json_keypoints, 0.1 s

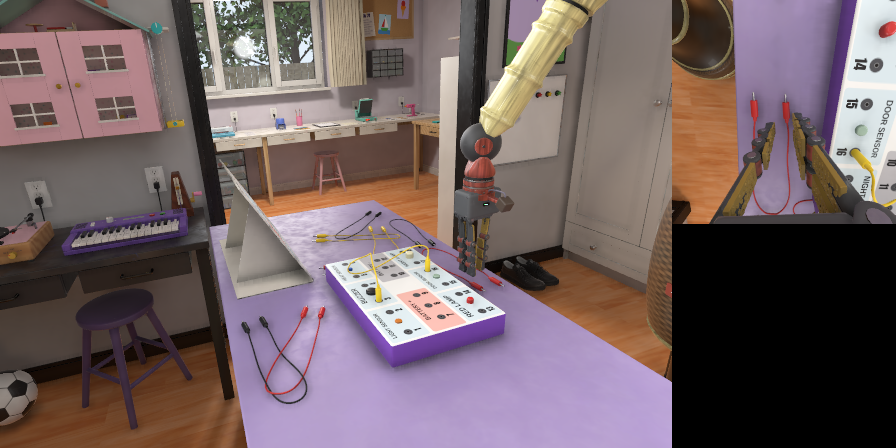R 573 -161 57, 0 -1 -100, 94 33 0, 26. Base. Camera 963 677 490, -8 -94 -34, -99 11 -6
{"arm": {"points": [573.3, -159.9, 177.4, 551.8, -168.2, 57.4, 594.8, -153.1, 57.3]}, "base": [0.0, 0.0, 0.000]}

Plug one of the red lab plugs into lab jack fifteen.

{"arm": {"points": [575.3, -154.2, 152.5, 555.3, -162.8, 32.3, 597.9, -146.6, 32.7]}}
